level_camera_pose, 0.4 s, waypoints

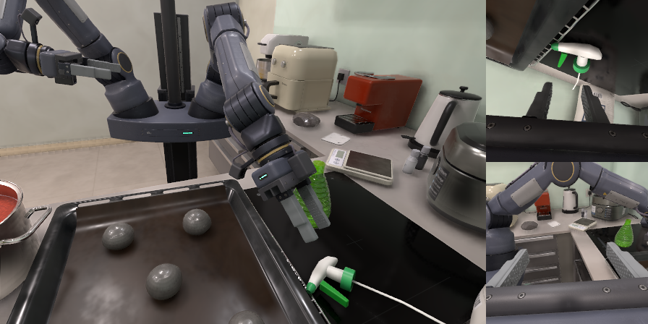R -314 112 633, 96 14 24, 25 -4 -97, 110. L 131 273 298, 51 67 -54, 64 14 76, 41. Camera 375, 3 48 88, 100 -6 0
R421528408596514524525496403110 L533568325551567446564514576041

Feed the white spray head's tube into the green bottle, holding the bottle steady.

L538576323554569452556512582041
